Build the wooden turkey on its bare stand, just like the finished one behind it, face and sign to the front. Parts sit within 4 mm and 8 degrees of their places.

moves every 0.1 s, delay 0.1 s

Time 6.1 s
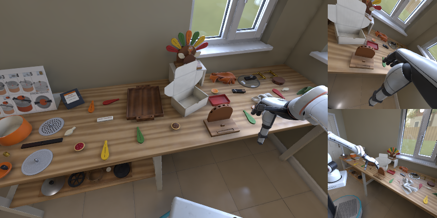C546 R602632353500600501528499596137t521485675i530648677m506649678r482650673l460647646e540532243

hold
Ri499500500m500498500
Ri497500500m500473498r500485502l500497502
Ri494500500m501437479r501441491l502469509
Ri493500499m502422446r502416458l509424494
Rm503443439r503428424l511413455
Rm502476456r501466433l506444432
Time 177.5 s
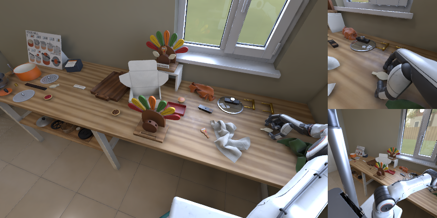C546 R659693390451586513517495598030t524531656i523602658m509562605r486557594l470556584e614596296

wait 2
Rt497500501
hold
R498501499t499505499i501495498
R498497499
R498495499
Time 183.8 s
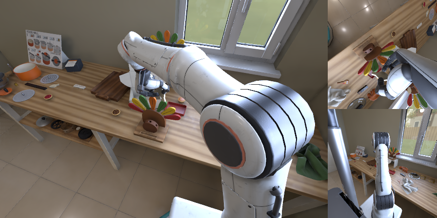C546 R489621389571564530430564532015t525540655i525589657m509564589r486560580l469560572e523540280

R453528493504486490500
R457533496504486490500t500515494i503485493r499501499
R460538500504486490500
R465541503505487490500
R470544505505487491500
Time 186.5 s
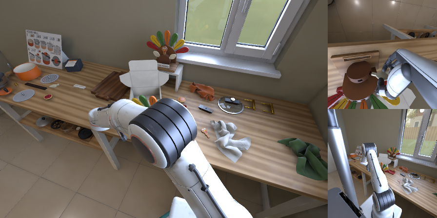C546 R459668392562535570442580512015t524540655i525589657m509564589r485561579l469560572e499557290

R505502498
hold
R502500499
hold
hold
R504501498
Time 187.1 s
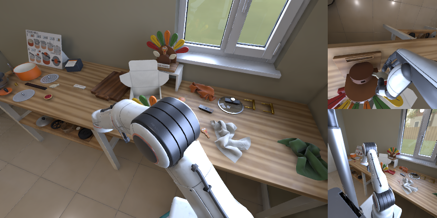C546 R461669391562535570442580512015t523540655i525589657m509564589r485561579l469560572e499556290

R507503497
R509504497
R507503498t502511496i502489495
R505502498t501504499i501496499
Rt500499500i500501500
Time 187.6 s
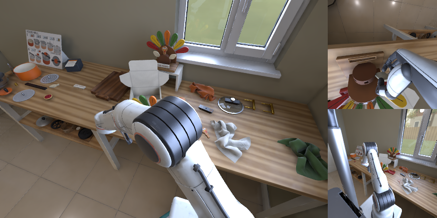C546 R464671391562535570442580512015t523540655i525589657m509564589r485561579l469560572e500555290

Rt500498500
R501500499t500497500i500503500
Rt499497500i499503500
Rt500496500i499506500m500499503r500499502l500499502
Rt500499499i499504499m500499508l500500504
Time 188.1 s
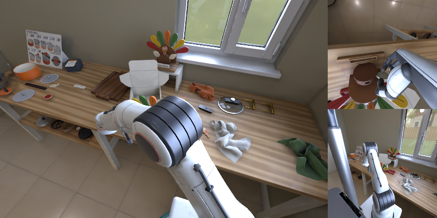C546 R464671390563535570442580512019t523538655i525592657m509564589r485561579l469560572e500555290

Rm500499508r500497509l501498505
Rt501501500m500500509r500498506l502497508
Rt501501500m499500508l501498505
R500500500m499499507r501498505
Rm500499505l500500502
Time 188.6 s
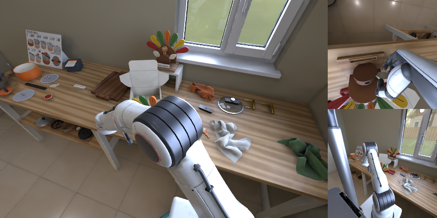C546 R464671390563535570442580512021t524537655i524595656m509563602r486558587l469557580e500556290

Rr500499504l501500502
Rr500500502l501500502
Rr500501502l501500502
R501499499r500501502l500499502
R500499498
R496498492l500499501
R492495485
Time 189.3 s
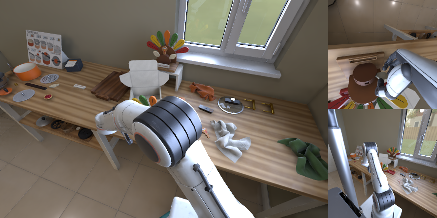C546 R463671390563535570442580512020t524537654i524596656m509562605r486557594l469556584e500555289

R487489481
R486481482
R491467489
R498456497t500497500i499503500
R503458502t499493502i499507502
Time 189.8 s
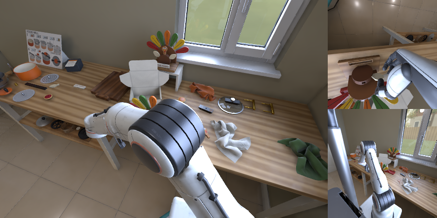C546 R458660383562535570442580512020t524537654i524596656m509562605r486557594l469555585e502550283

R504468504
R503482503i499504501
hold
hold
hold
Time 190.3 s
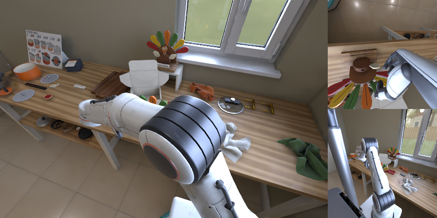C546 R458649384562535570442580512031t523530656i523602658m509562605r486557594l469555585e505548281

hold
B500503500
B499508500
B498515500
B498521500
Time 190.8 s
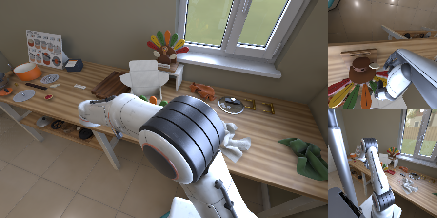C546 R458649384562535570442580512031t523530656i523602658m509562605r486557594l469555585e503548281

B498527499
R501499500 B497533499
B496538499
B496543500
B496547500
